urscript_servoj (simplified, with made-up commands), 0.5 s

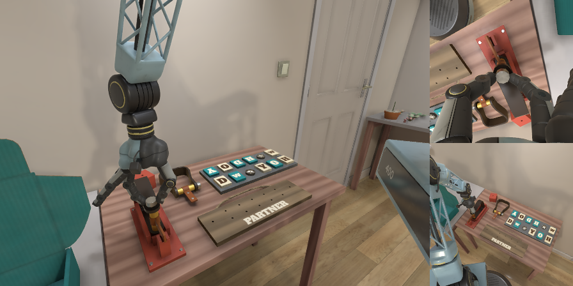R joints -10 40 -13 111 16 30 -41, 676 -9 154, 0 0 -100, 90 44 0, 23, tips 0 -22 176, 30 126 156, 0 25 181, -30 126 155. Torso joints 572. Camera 335 353 497, 36 -85 -38, -92 -38 -2
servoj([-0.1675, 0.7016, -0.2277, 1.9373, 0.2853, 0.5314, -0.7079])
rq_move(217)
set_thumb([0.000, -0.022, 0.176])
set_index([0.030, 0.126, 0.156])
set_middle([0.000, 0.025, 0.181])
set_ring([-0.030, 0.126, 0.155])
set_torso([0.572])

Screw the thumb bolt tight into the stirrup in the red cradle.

servoj([-0.2962, 0.7324, -0.3961, 1.9373, 0.5007, 0.5686, -0.2048])
rq_move(242)
set_thumb([0.000, -0.009, 0.171])
set_index([0.030, 0.125, 0.156])
set_middle([0.000, 0.009, 0.177])
set_ring([-0.030, 0.127, 0.156])
